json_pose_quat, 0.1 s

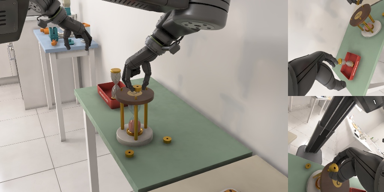R 410 -130 200, 0 0 -100, -79 62 0, 19, tips 12 22 104, 20 53 105, 5 54 105, -8 36 47, -18 35 43. L 437 208 244, 20 24 -95, -77 64 0, 50, tips 13 -7 105, 20 -71 106, 5 -70 105, -8 -34 56, -18 -32 50. Base. Camera -127 -685 533, 65 63 -42, 70 -71 1
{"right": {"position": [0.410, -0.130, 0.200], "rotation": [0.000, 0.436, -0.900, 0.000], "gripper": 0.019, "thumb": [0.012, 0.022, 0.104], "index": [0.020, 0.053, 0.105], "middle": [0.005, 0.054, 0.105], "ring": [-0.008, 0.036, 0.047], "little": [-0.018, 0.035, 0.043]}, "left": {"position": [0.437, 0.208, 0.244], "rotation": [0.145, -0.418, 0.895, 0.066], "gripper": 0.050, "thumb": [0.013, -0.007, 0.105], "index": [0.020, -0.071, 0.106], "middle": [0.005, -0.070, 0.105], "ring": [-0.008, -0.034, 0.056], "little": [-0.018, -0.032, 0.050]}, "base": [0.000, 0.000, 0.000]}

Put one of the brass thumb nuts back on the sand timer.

{"right": {"position": [0.409, -0.127, 0.190], "gripper": 0.004, "thumb": [0.014, 0.039, 0.099], "index": [0.019, 0.044, 0.102], "middle": [0.005, 0.046, 0.102]}, "left": {"gripper": 0.051, "thumb": [0.013, -0.008, 0.105], "index": [0.020, -0.070, 0.105]}}
